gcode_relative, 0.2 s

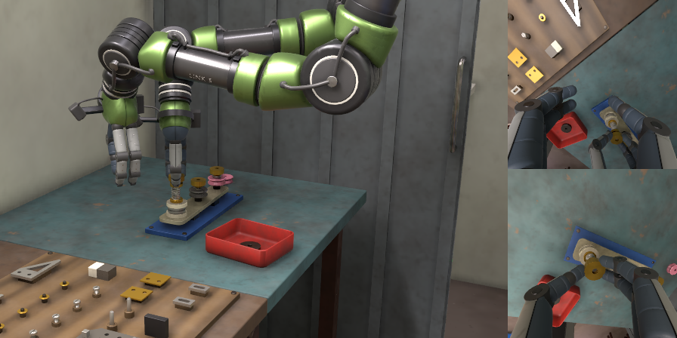R 567 65 112, 8 -15 -98, 47 -86 17, 18, tips 0 -17 143, 12 18 145, -12 19 146. L 600 200 153, 0 0 -100, 73 -68 0, 46, tips 0 32 146, 12 -31 146, -12 -31 147. Base. Camera -100 1277 560, 37 -88 -30, -92 -39 2

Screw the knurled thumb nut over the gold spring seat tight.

T1 G91 G1 X0.9 Y-0.2 Z0.0 A-0.1 B-0.2 C-19.4 S3.4
T2 G91 G1 X0.0 Y0.0 Z0.0 A0.0 B0.0 C0.0 S45.5
